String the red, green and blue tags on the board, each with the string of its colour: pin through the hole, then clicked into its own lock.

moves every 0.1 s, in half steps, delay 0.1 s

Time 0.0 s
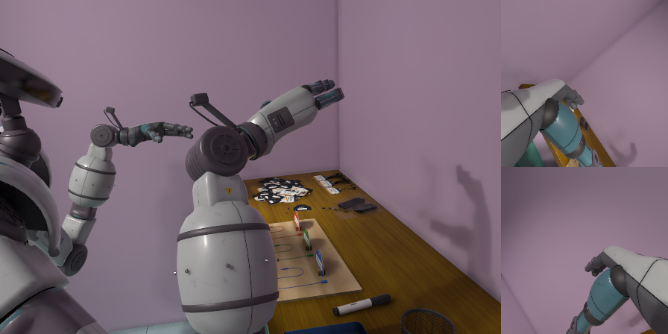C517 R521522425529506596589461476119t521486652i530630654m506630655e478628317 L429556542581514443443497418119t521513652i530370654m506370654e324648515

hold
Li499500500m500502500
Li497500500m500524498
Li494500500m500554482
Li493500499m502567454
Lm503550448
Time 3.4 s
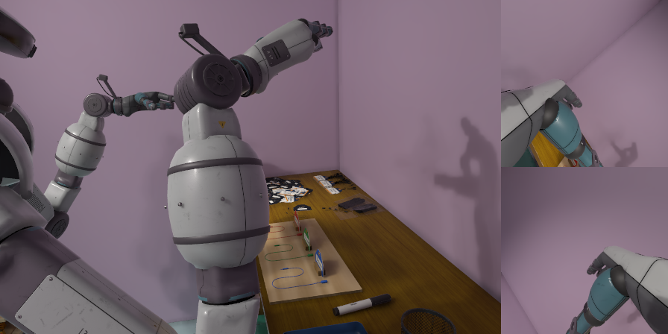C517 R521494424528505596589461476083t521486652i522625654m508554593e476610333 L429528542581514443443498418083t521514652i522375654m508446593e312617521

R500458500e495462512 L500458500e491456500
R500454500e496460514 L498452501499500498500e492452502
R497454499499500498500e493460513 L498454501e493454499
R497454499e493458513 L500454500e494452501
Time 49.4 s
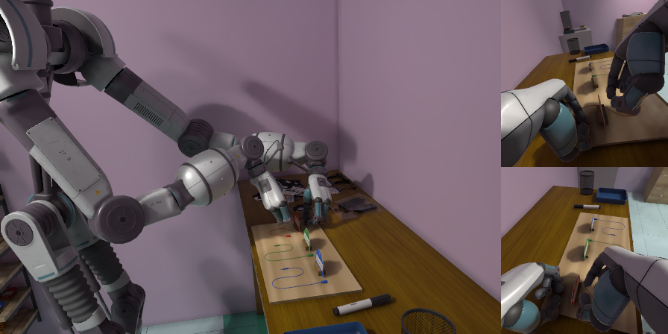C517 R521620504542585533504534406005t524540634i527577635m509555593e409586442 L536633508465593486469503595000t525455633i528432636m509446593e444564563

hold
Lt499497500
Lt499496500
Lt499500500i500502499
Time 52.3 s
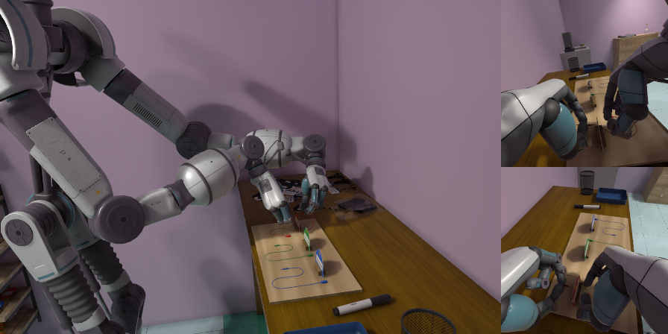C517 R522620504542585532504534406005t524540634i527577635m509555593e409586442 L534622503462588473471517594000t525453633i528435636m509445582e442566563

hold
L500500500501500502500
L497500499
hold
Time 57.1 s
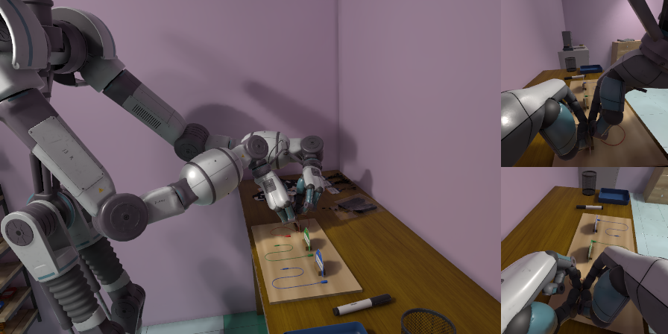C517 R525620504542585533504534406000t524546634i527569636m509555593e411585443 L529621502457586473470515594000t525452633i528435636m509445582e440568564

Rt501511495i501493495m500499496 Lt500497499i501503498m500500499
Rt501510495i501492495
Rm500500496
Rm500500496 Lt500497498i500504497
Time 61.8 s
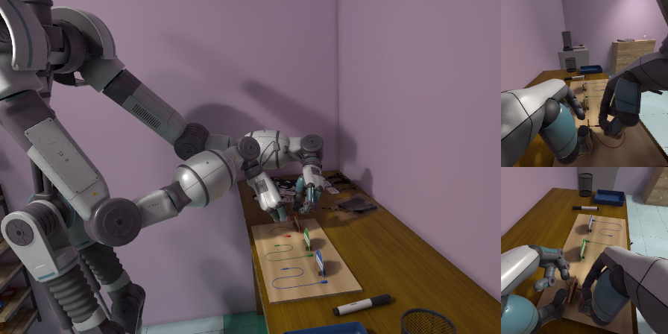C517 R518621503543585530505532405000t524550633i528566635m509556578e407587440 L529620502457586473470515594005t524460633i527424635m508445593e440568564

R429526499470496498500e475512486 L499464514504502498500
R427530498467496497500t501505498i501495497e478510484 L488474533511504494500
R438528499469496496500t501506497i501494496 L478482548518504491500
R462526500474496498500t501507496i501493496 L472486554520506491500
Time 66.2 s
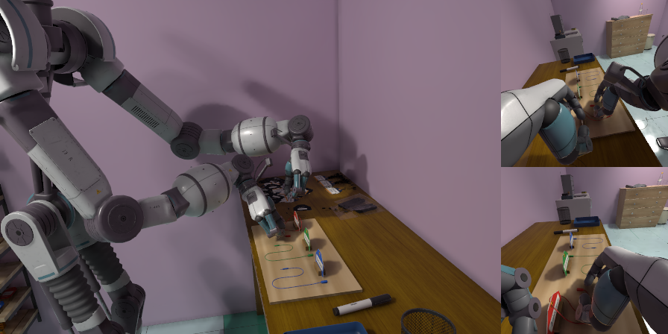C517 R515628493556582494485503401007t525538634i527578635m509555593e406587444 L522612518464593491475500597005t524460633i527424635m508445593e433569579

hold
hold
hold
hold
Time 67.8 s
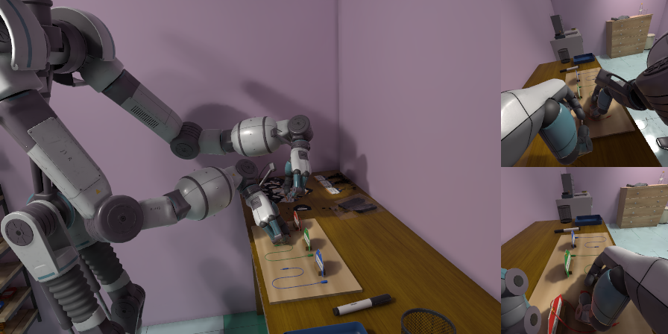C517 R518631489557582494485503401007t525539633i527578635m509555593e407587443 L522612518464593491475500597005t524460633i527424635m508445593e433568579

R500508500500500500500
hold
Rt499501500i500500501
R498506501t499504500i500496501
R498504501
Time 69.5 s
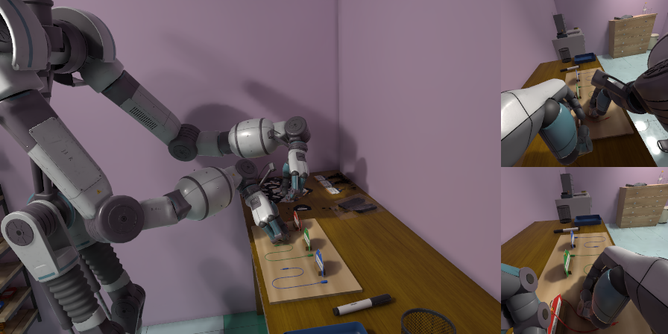C517 R518631489557582494485503401000t525546632i528567635m509555592e407587442 L520612517464593490473500596005t524460633i527424635m508445593e429571580

R443492499500490500500i501494497m500500496 L432532462496474505500
R440494498500490500500m500500496e459516461 L444536467496476505500
R450498500500490500500t501506498m500500496e468510465 L465544478496486502500
R465500498500492500500t501507497i501493496m500500496e477508474 L488548490
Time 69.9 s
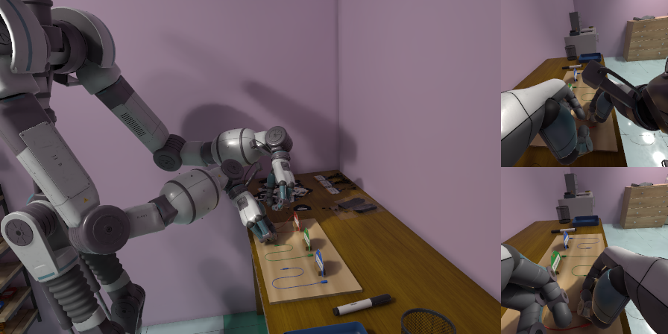C517 R506630489557582498491504400000t524546633i528567635m509555586e399590436 L506619508463591480455501589005t524460633i527424635m508445593e413581581

R484500500t501508497i502492496m500500496 L502542499
Rm500500496 L501534502
R501500502t501507497i502493496 L503514501
Rt500504498i500495498m500501498
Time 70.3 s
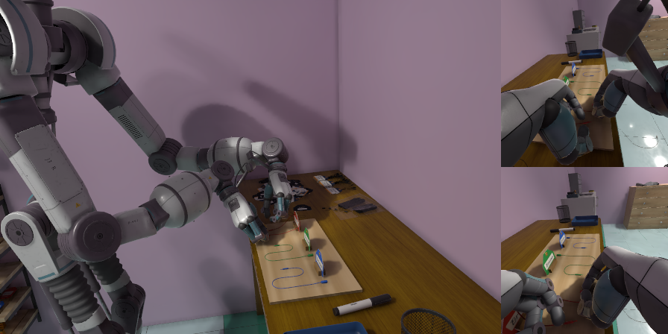C517 R502630489557582500495504400000t525546633i528567636m509555581e396591432 L505627507464591479453502588005t524460633i527424635m508445593e410583579

Ri500496498
hold
L499502498
L501508493
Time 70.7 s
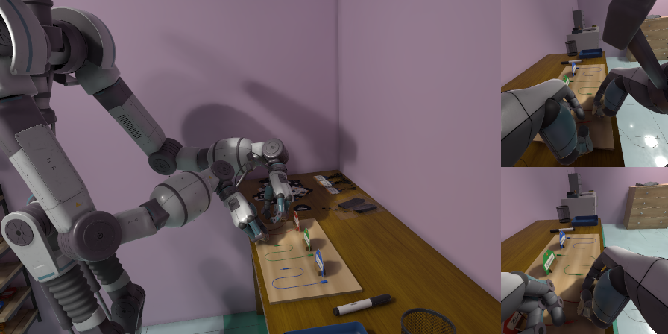C517 R502630489557582500495504400000t524546633i528567636m509556579e396591432 L505628507464591479453502588005t524460633i527424635m508445593e410583579

L501512486
L503518480
L504522478
L500522484
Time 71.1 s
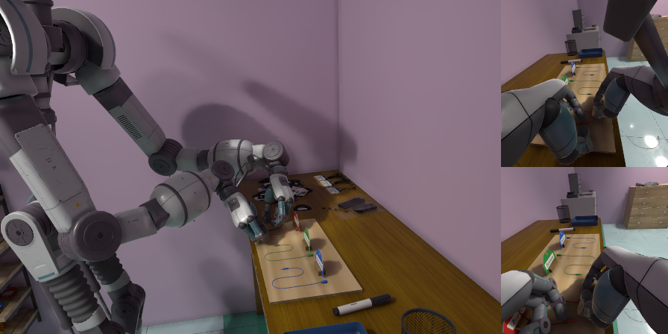C517 R502630489557582500495504400000t524546633i528567636m509556579e396591432 L505630504464591479453502588005t524460633i527424635m508445593e411583577

L499516494
L500512500
L500510500
hold
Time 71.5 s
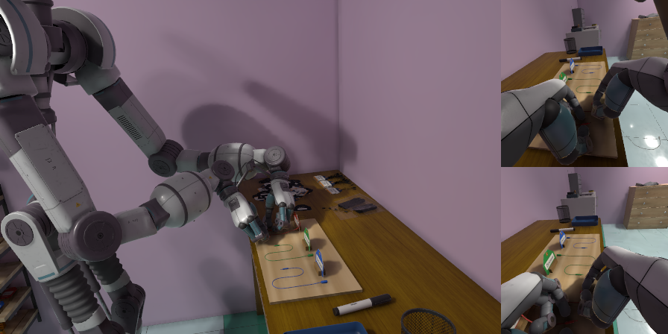C517 R502630489557582500495504400000t524546633i528567636m509556579e396591432 L505633502464591479453502588004t524460633i527424635m508445593e411583575

hold
Lt499500501
hold
L500504500501500502500
L499506498506500503500
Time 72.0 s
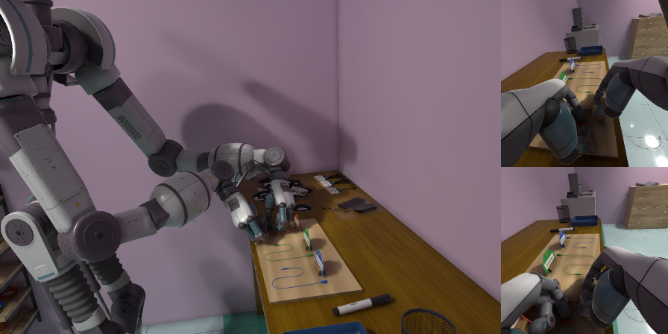C517 R502630489557582500495504400000t524546633i528567636m509556579e396591432 L506634502464591479453502588004t525459633i527424635m508445593e411583575

L499506498512500505500t499501501
L499504498509500504500
hold
Lt499501502
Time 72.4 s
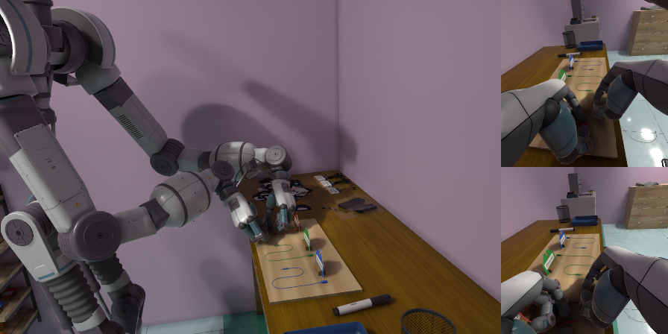C517 R502630489557582500495504400000t524546633i528567636m509556579e396591432 L506634502461591484453495588004t524460633i527424635m508445593e413582575

Li499499501
Lt499499501i499501501
L500506500497500499500t500496500i500504500
L500506500495500498500i501505500
Lt500496500i501505500
L498506501497500499500t500497500i501505500
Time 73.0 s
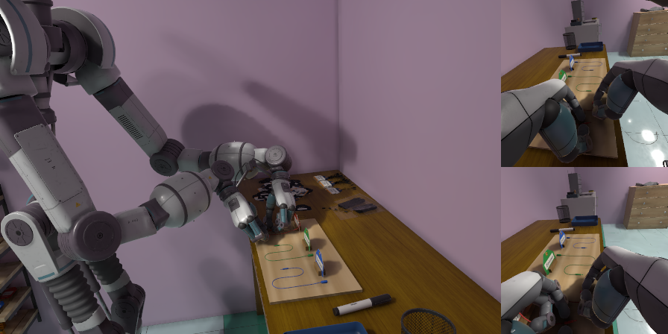C517 R502630489557582500495504400000t524546633i528567636m509556579e396591432 L506634502462591483453497588001t524457633i527426635m508445593e412583575

Li500505500
Lt499497500i500505500
hold
Lt499497501
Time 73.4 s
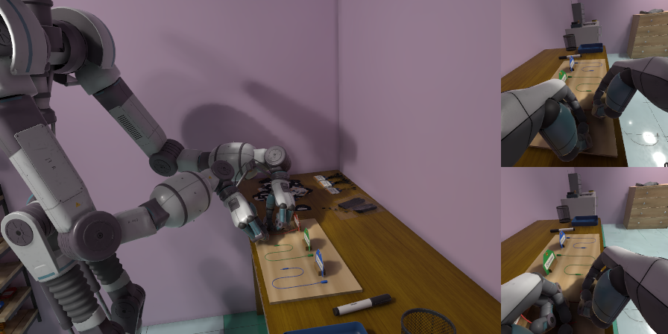C517 R502630489557582500495504400000t524546633i528567636m509556579e396591432 L505634502463591482453498588000t525454632i528433635m508445593e412583575

Lt499497501
Lt499497501
Lt499496500
Lt499500500i500502499
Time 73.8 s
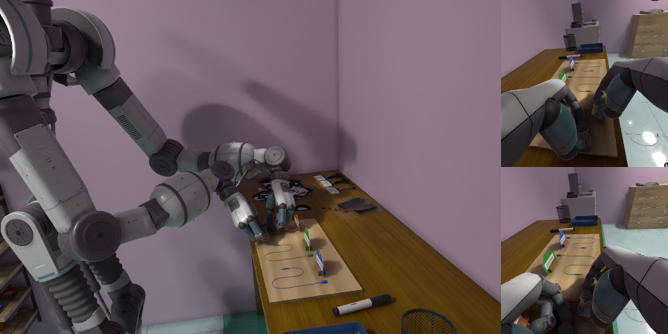C517 R502630489557582500495504400000t524546633i528567636m509556579e396591432 L505634502463591482453498588000t525452633i528434636m508445593e412583575

Lt500497498i501505497m500500497
Lt500494496i502508495m500501496
hold
Lt500493497m500500496
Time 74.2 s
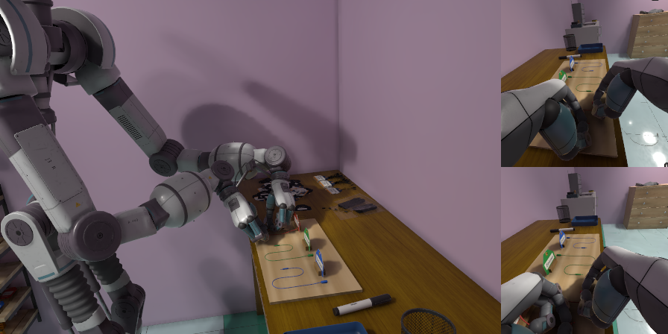C517 R502630489557582500495504400000t524546633i528567636m509556579e396591432 L505634502463591482453498588000t525452632i528434635m508446591e412583575

Li501508496m500500496
Lm500500496
L500504500t500497499i500504498m500501500
L500502500t501500500i501500500m500500503
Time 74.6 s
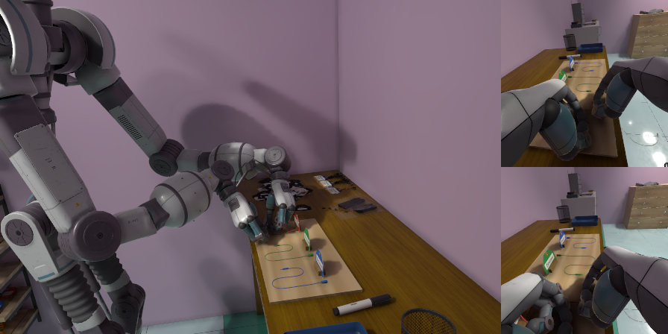C517 R502630489557582500495504400000t524546633i528567636m509556579e396591432 L505634502463591482453498588000t525452632i528434635m508446586e412583575

L500500500t500501500i500499500m500500503
L502498499
L503496501t500503500i500496500m500500501
L505496502t499507501i499492500m500500503
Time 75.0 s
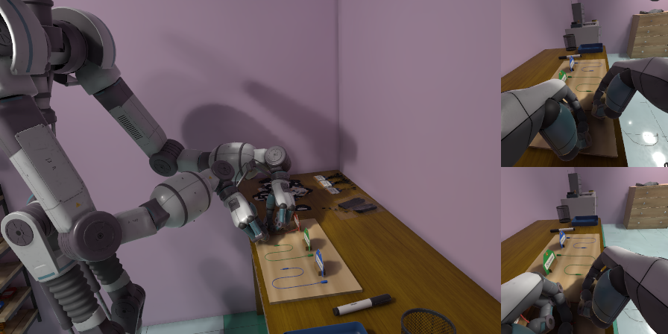C517 R502630489557582500495504400000t524546633i528567636m509556579e396591432 L506634502462591482453498588000t525453633i528434636m508446588e412583575

L505498502t499508501i498491500m500500503
Lt499505501m500499503
Li499497500
hold
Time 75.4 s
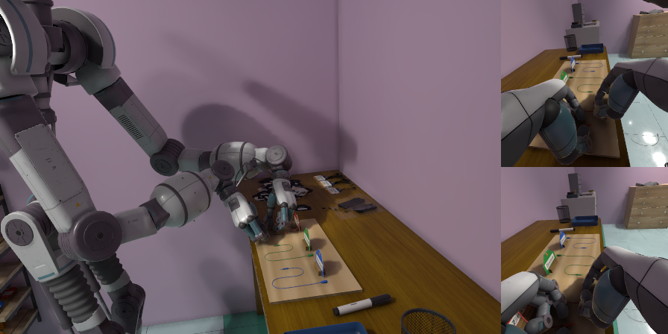C517 R502630489557582500495504400000t524546633i528567636m509556579e396591432 L507633502462591482453498588004t524460633i526425635m508446591e413583575

Lm500500501
L499502503
L498502505
L498504505
L499506503
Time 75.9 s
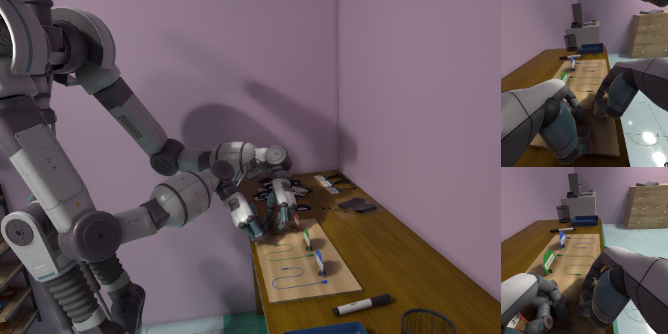C517 R502630489557582500495504400000t524546633i528567636m509556579e396591432 L506633503462591482453498588005t524460634i526424635m508446593e413583575

L500508500
hold
L500506500t499500500
hold
hold
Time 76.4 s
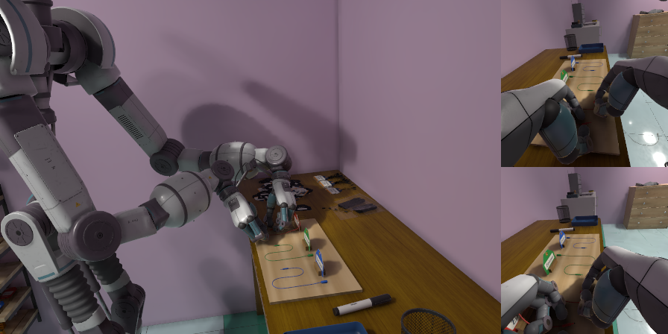C517 R502630489557582500495504400000t524546633i528567636m509556579e396591432 L506634503463591482453499588004t525460633i526424635m508446593e413582575

hold
Lt499500501
L503506501
hold
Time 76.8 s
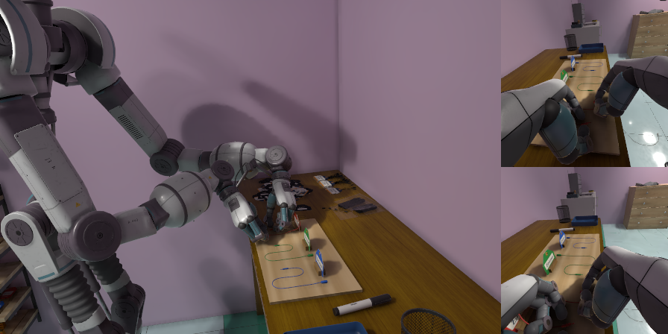C517 R502630489557582500495504400000t524546633i528567636m509556579e396591432 L506634503463591482453499588004t525460633i526424635m508446593e413582575

Lt498500501i500499500
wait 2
Lt498498501i500503501
Lt499496500i500504500
Li500505500
Lt499497500i500505500
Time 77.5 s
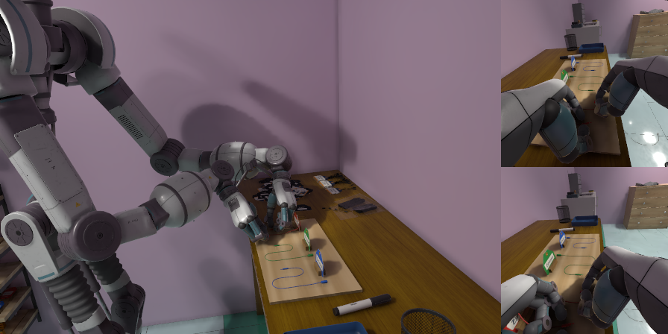C517 R502630489557582500495504400000t524546633i528567636m509556579e396591432 L507634503463591482453499588002t525458633i527426636m508446593e413582575

Lt499497500i500505500
Li500505500
Lt499497500i500505500
Lt499497501
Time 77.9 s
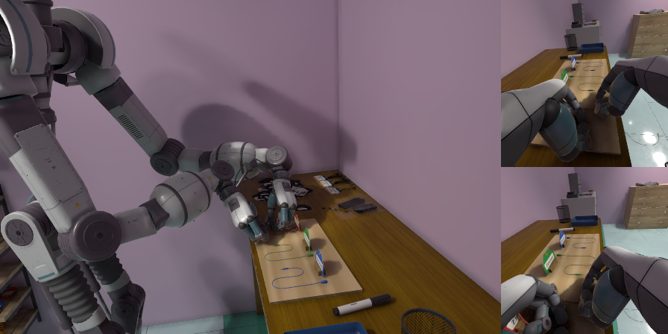C517 R502630489557582500495504400000t524546633i528567636m509556579e396591432 L507634503463591482453499588000t525454633i527431635m508446593e413582575

Lt499497501i500502500
Lt499497501
Lt499496501
Lt499500500i500502499
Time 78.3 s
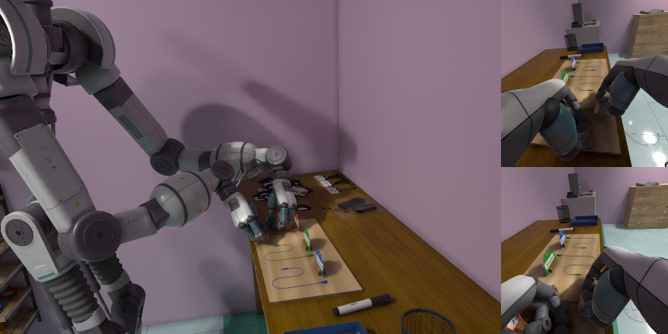C517 R502630489557582500495504400000t524546633i528567636m509556579e396591432 L507634504463591482453498588000t525452633i528434636m508446593e413582575

Lt500497498i501505497m500500498
Lt500495496i501508495m500501496
Lt501493496i502509495
Lm500500496
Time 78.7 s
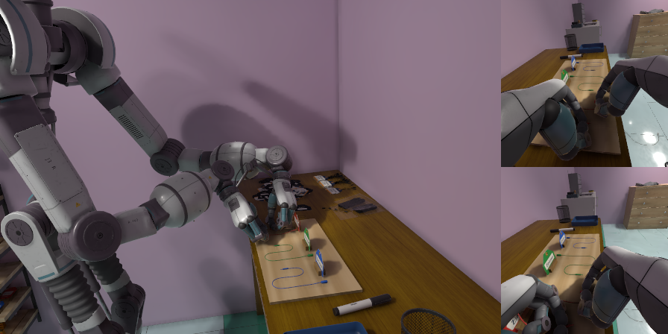C517 R502630489557582500495504400000t524546633i528567636m509556579e396591432 L507634503463591482453498588000t525452632i528434635m509446591e413582575

Lt500493497m500500496
Li501508496m500500496
Lm500500496
hold
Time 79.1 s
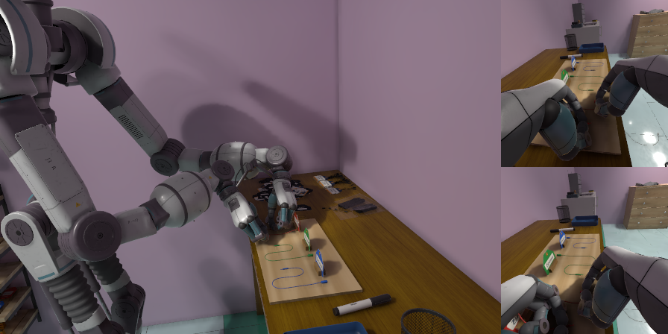C517 R502630489557582500495504400000t524546633i528567636m509556579e396591432 L507634503463591482453499588000t525452632i528435635m509446586e413582575

Lm500500496
hold
Lm500500497
Lm500499498
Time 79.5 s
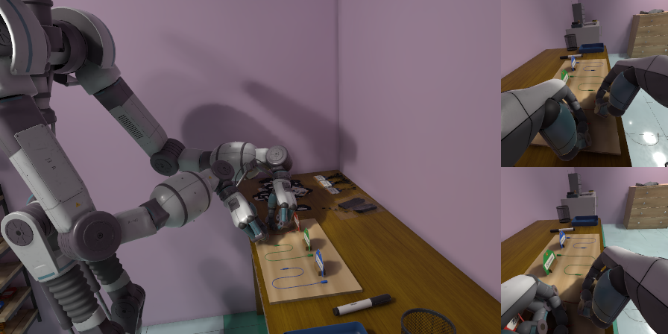C517 R502630489557582500495504400000t524546633i528567636m509556579e396591432 L507634503463591482453499588000t525452632i528435636m509446581e413582575

hold
Lm500498498
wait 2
R499492503 L500504500
R498484508 L500502500
R493478517 L500498500
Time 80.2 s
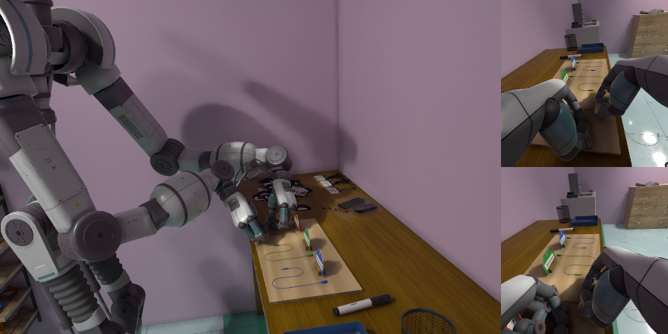C517 R501629489557582500495504400000t524546633i528567636m509556579e396591432 L507634503463591482453499588000t525452632i528435636m509444578e413582575

R489478526 L498494501
R488484536 L499492498500508500500t500495498i501506496
R489494542 L498494496500518500500t500497499i501504498
R488502545e505498531 L499498494500524500500m500500501
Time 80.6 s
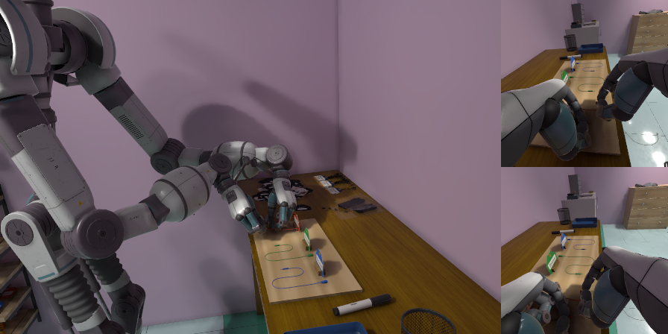C517 R500625493557582500495504400000t524546633i528567636m509556579e396591436 L507633503462591482454498589000t525452633i528435636m509444578e414582575

R489506542 L497502495501526502500
R493512529 L499502494500524500500
R495520512 L497502495500522500500e532480501
R496520502 L498502496500516500500
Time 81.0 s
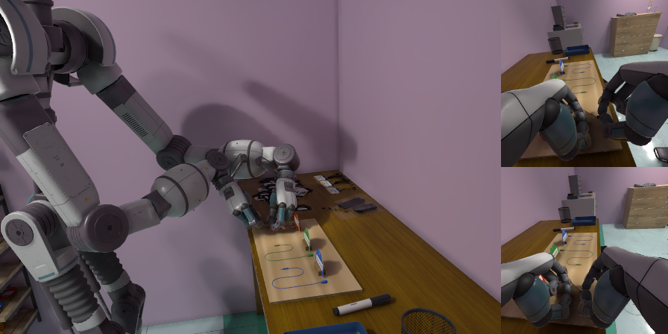C517 R497625502557582500495504400000t524546633i528567636m509556579e396591442 L506632503460591489470498595000t525452633i528435636m509444579e420579574

R499514498 L500498500500510500500t500496498
hold
L499502498501502502500
hold
